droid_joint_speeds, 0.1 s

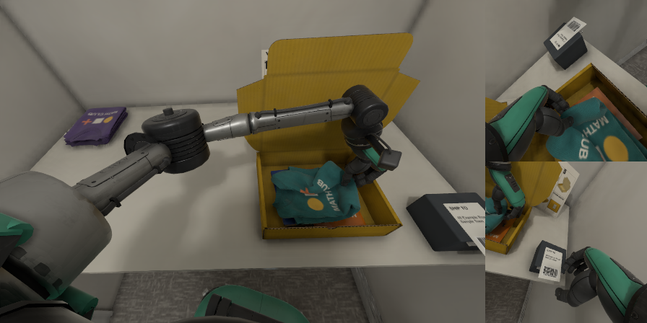R joints 84 126 -71 139 90 -52 18, 340 -406 183, 0 -1 -100, 100 0 0, 39, tips 15 20 124, 21 74 125, 4 74 125, -13 75 122, -28 76 110. L joints 81 4 -78 77 72 -74 -4, 469 -144 69, -8 23 -97, -27 93 24, 4, tips 17 -40 124, 21 -59 125, 4 -58 125, -12 -53 122, -28 -55 109. Torso joints 223. Base. Head 17 41. Camera 144 25 469, 61 22 -76, 29 -96 -4

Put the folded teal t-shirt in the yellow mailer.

[0.00, 0.00, 0.00, 0.00, 0.00, 0.00, 0.00, 0.59, 0.000, 0.000, 0.000, 0.000, 0.000, 0.000, 0.000, 0.000, 0.000, 0.000, 0.000, 0.000, 0.000, 0.000, 0.000, -0.06, 0.01, -0.01, -0.01, -0.04, 0.10, -0.02, 1.00, 0.000, 0.000, 0.000, 0.000, 0.000, 0.000, 0.000, 0.000, 0.000, 0.000, 0.000, 0.000, 0.000, 0.000, 0.000, 0.000, 0.000, 0.000, 0.00, 0.00, 0.00]
